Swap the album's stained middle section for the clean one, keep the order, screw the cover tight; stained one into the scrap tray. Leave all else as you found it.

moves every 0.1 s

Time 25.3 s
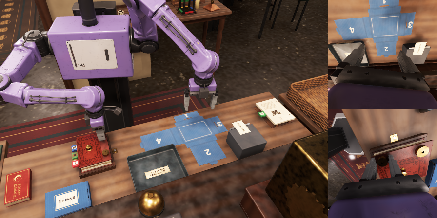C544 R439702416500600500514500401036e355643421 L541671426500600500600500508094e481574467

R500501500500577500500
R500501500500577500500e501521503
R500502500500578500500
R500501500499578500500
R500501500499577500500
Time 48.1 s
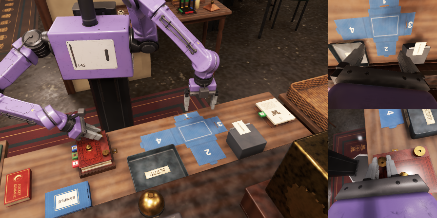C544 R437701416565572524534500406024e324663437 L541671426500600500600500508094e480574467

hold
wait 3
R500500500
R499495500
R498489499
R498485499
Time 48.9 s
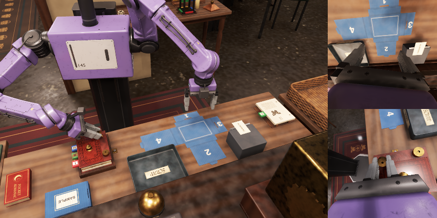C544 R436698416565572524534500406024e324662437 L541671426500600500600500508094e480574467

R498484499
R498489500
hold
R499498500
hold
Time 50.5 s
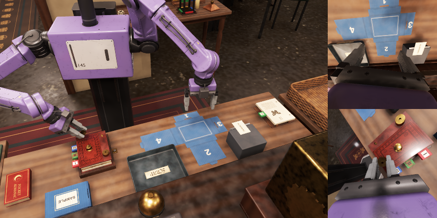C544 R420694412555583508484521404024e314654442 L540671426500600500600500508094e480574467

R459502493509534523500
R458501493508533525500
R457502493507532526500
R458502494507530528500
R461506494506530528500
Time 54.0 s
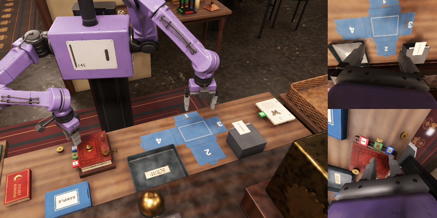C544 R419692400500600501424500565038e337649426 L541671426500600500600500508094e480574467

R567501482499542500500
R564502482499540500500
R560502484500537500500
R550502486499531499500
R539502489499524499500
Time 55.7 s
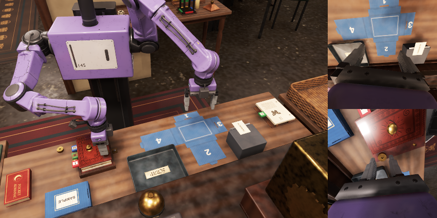C544 R447696393500600500487500599037e369654422 L541671426500600500600500508094e480574467

R500523500500518500500
R500520500500515500500
R500515500500512500500
R500510500
hold
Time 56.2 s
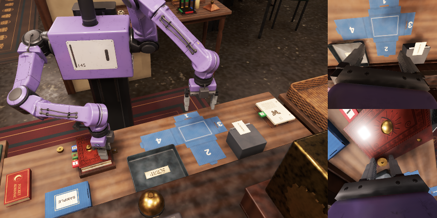C544 R447702393500600500504500600037e370659423 L541671426500600500600500508094e480574467

hold
R500501500500500500463
hold
hold
hold
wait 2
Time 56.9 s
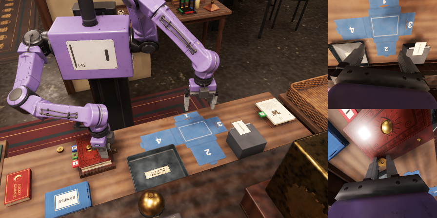C544 R447703393500600500505500600024e370659423 L541671426500600500600500508094e480574467

R500501500500477500500
R500501500500455500500
R500501500499436500500
R500501500499427500500
R500501499499424500500
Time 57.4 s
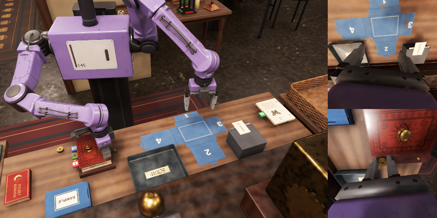C544 R447703393500600500444500583026e369655422 L541671426500600500600500508094e480574467

R500501499500423500500
R499501499500424500500
R500500499500425500500e499484497
R500500500500424500500
R500500500500423500500
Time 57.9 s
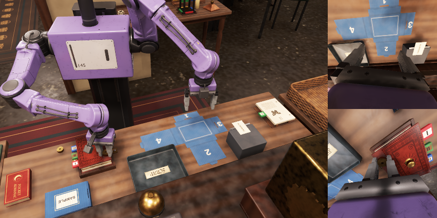C544 R447703393500600500400500496025e368649421 L541671426500600500600500508094e480574467

R500500500500423500500
R500500500500425500500
R500500500500424500500
R500500500500424500500
R499500501500424500500
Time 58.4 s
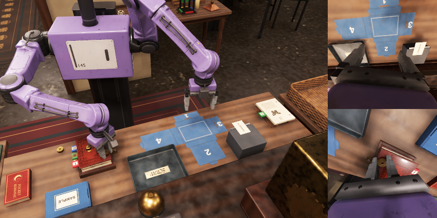C544 R448703393500600500451500413025e368642420 L541671426500600500600500508094e480574467

R499500500500424500500e501487499
R499501500500423500500
R500501500500423500500
R500501500500424500500
R500501500500424500500
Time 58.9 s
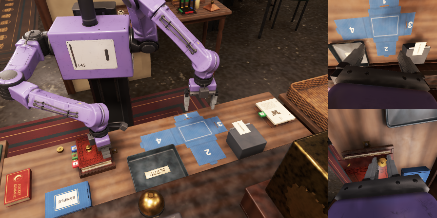C544 R447703393500600500548500412026e369638420 L541671426500600500600500508094e480574467

R500501500500423500500
R500500499500427500500
R500500499500446500500
R500500499500468500500
hold
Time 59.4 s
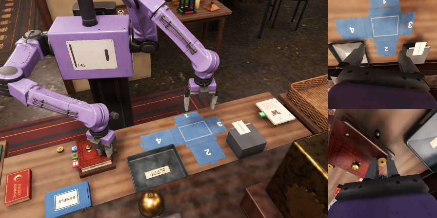C544 R447703393500600500595500469025e369634420 L540671426500600500600500508094e480574467

hold
hold
hold
R500500501500492500500
R500500501500484500500
R500500500500478500500
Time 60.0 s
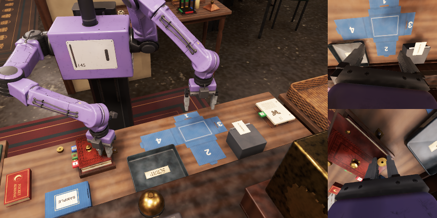C544 R447703393500600500597500476025e369634420 L541671426500600500600500508094e480574467

R500501500500476500500
R500501500500479500500
R500501500500483500500
R500501500500486500500
R500501500500488500500
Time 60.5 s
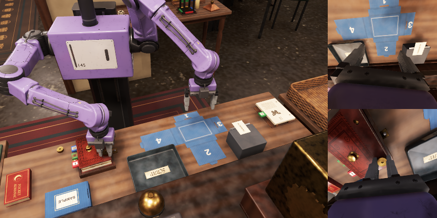C544 R447702393500600500600500503025e370632420 L541671426500600500600500508094e480574467

R500501500500489500500
R500501501500489500500
R500501501500489500500e499500500
R500501501500489500500
R500501500
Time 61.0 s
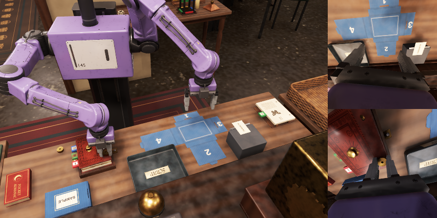C544 R447702393500600500598500518024e370632420 L541671426500600500600500508094e480574467

hold
hold
hold
hold
R500501500500494500500
R500501500500491500500
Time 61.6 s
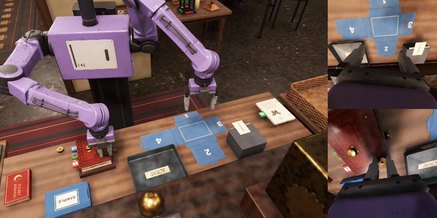C544 R447702393500600500598500521024e370633420 L541671426500600500600500508094e480574467

R500501500500488500500
R500501500500486500500
R500501500500485500500
R500501501500485500500
R500501501500486500500
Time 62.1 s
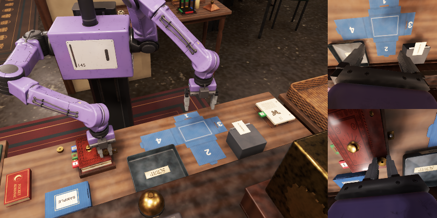C544 R447702392500600500593500536025e370632420 L541671426500600500600500508094e480574467

R500501501500486500500
R500501500500486500500
R500501500500487500500
R500501500500490500500
hold
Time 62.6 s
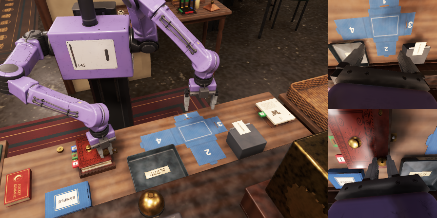C544 R447702393500600500587500550025e370631420 L541671426500600500600500508094e480574467

hold
hold
hold
R500501500500498500510
hold
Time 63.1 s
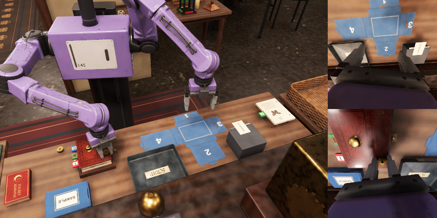C544 R447702393500600500585500552035e370631420 L541671426500600500600500508094e480574467

hold
hold
hold
hold
R500501500500512500500
R500501500500523500500
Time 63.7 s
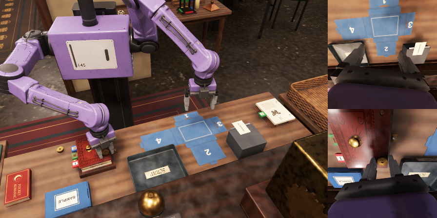C544 R447702393500600500587500549035e370631420 L541671426500600500600500508094e480574467

R500501500500533500500
R500501500500535500500
R499501500500527500500
R499502500500516500500
hold
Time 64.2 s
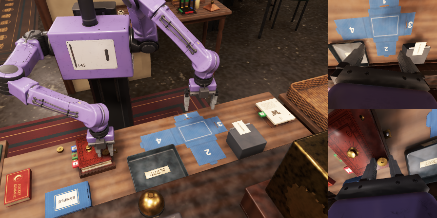C544 R447703393500600500599500515035e370632420 L541671426500600500600500508094e480574467

hold
hold
hold
R500501500500500500464
hold
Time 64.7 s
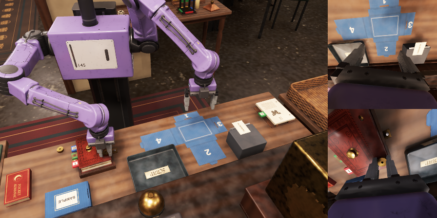C544 R447703392500600500599500514024e370633420 L541671426500600500600500508094e480574467

hold
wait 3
R500501501500503500500
R500501501500506500500
R500501501500509500500
R500501500500510500500
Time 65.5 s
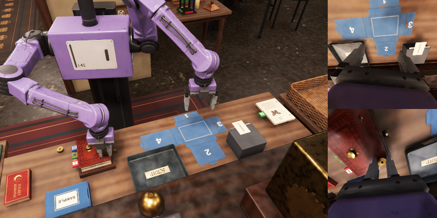C544 R447703392500600500599500510024e370633420 L541671426500600500600500508094e480574467

R500501500500499500500
hold
hold
hold
hold
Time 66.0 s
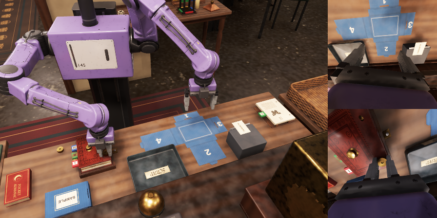C544 R447703393500600500599500512024e370632420 L541671426500600500600500508094e480574467

R500501500500496500500
R500501500500492500500
R500501500500489500500
R500501500500488500500
R500501500500490500500
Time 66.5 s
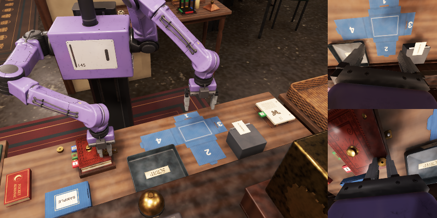C544 R447703393500600500598500522024e370632420 L541671426500600500600500508094e480574467

hold
hold
hold
hold
R499501500500494500500
R499501500500491500500
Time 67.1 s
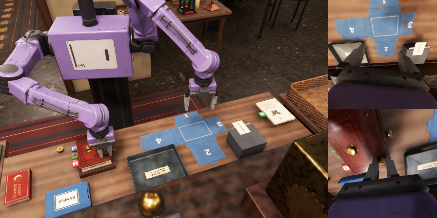C544 R447703392500600500597500525024e370632420 L541671426500600500600500508094e480574467

R499501500500491500500
hold
R499501501
hold
hold
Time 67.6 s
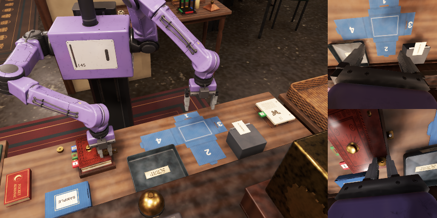C544 R447703392500600500595500531024e370632420 L541671426500600500600500508094e480574467

R499501501500493500500
R499501501500490500500
hold
hold
hold
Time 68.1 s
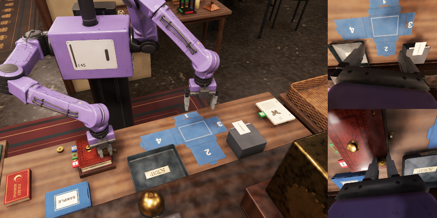C544 R447703393500600500593500537025e370632420 L541671426500600500600500508094e480574467

hold
R499501500500497500500
hold
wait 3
R499501500500497500500
hold
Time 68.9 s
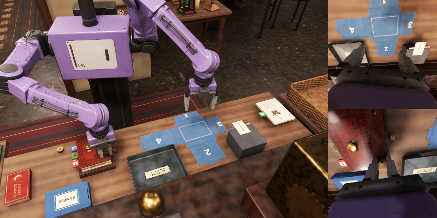C544 R447703393500600500592500538025e370632420 L541671426500600500600500508094e480574467

hold
hold
hold
R499501500500497500500
hold
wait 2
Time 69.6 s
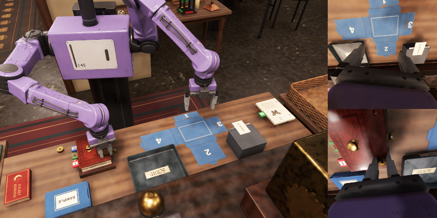C544 R447703393500600500592500540025e370632420 L541671426500600500600500508094e480574467

hold
R499501500500497500500
hold
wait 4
R499501500500497500500
hold
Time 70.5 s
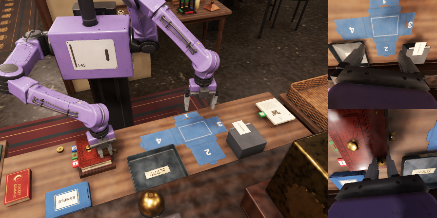C544 R447703393500600500591500541025e370631420 L541671426500600500600500508094e480574467

hold
hold
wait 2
R499501500500497500500
hold
hold
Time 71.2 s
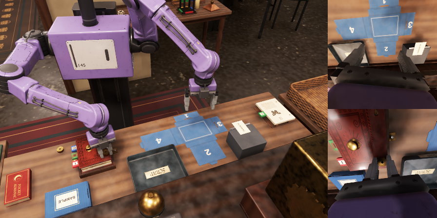C544 R447703393500600500591500542025e370631420 L541671426500600500600500508094e480574467

hold
R499501500500502500511
R499501500500509500500
R500501500500528500500
R500501500500548500500
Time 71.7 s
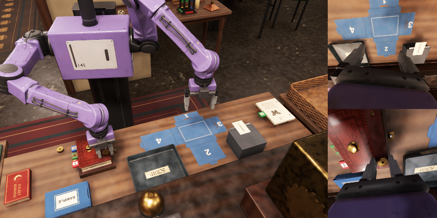C544 R447703393500600500596500528036e370632420 L540671426500600500600500508094e480574467

R501501500500564501500
R500501500500571500500
R500501500500573500500
R500501500500574500500e498511499
R500501500500575500500
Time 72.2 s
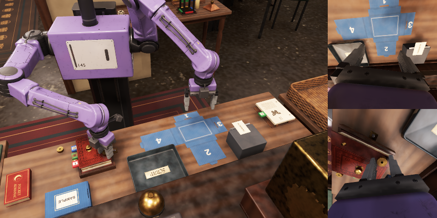C544 R447703393500600500579500438036e369634420 L541671426500600500600500508094e480574467

R500501500500575500500
R500501500500575500500
R500501500500575500500
R500501500500575500500
R500501500500575500500
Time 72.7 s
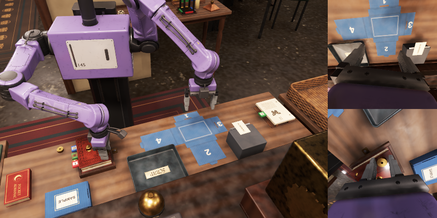C544 R447703393500600500489500401036e369639420 L541671426500600500600500508094e480574467

R500501500500575500500
R500501501500575500500e497515501
R500501501500575500500
R500501500500575500500
R500501500500575500500
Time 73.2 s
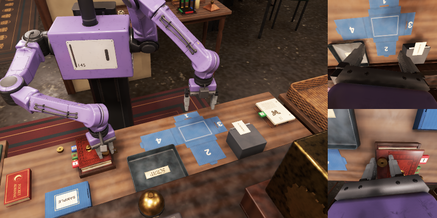C544 R447703393501600500410501457036e368644420 L541671426500600500600500508094e480574467

R500501500500574500500
R500501500500574500500
R500502500500575500500
R500501500500575500500
R500501501500575500500
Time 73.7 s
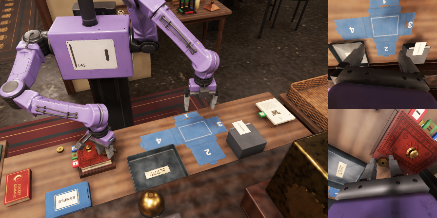C544 R447703392501600500415501553036e368650421 L541671426500600500600500508094e480574467

R500501501500575500500
R500501500500570500500
R500502500500549500500
R500501500500523500464
R500501500500503500500
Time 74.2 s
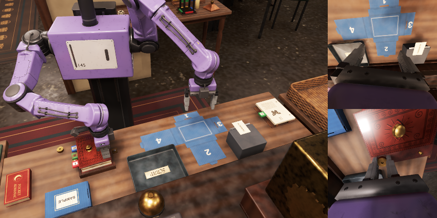C544 R447703393500600499470501595024e369655422 L541671426500600500600500508094e480574467

R500501500500493500500
R500501500500490500500
R500501499500489500500
R500501499500490500500
R499501499500491500500
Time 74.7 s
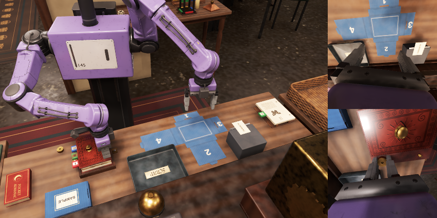C544 R447703393500600500462500592025e369654422 L541671426500600500600500508094e480574467

R500501499500493500500
R500501499500494500500
hold
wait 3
R500501499499497500500
hold
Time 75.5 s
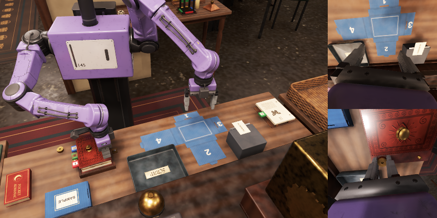C544 R447703393500600500457500590025e369653422 L541671426500600500600500508094e480574467

hold
R500501499500497500500
hold
hold
hold
hold
R500501499500497500500
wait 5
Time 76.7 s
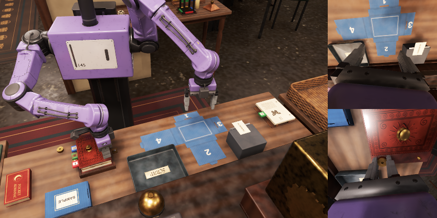C544 R447703393500600500455500589025e369653422 L541671426500600500600500508094e480574467

R500501499499497500500
hold
hold
hold
hold
hold
hold
R500501500500497500500
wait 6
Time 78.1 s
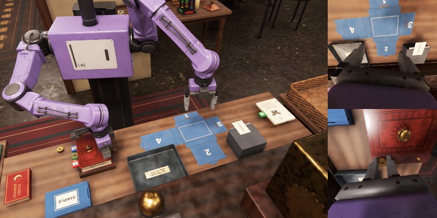C544 R447703393500600500453500588025e369653422 L541671426500600500600500508094e480574467

R500501499500498500500
hold
R500501499500497500500
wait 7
R500501500499498500500
hold
R500501500499497500500
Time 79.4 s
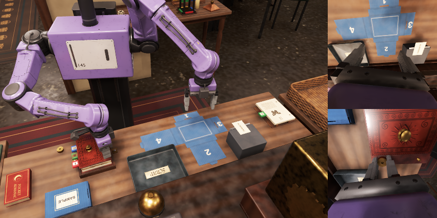C544 R447703393500600500452500588025e369653422 L541671426500600500600500508094e480574467

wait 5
R500501499500498500500
hold
hold
R500501500500498500500
hold
R500501500500497500500
hold
